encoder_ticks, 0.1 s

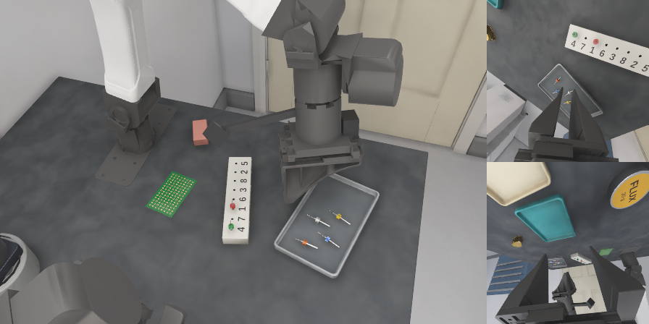R joints 45 -8 124 34 72 -32, 266 -55 85, 12 55 -83, -99 16 -4, 75. L joints 4 8 108 54 76 27, 362 216 75, 15 -26 -95, -34 89 -30, 18. Camera 445 -138 579, -25 59 -77, 94 33 -5
2558,1956,3455,2440,2872,1682,75,2097,2143,3273,2661,2909,2352,18

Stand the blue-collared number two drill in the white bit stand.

2558,1956,3455,2440,2872,1682,75,2129,2113,3305,2577,2945,2278,18
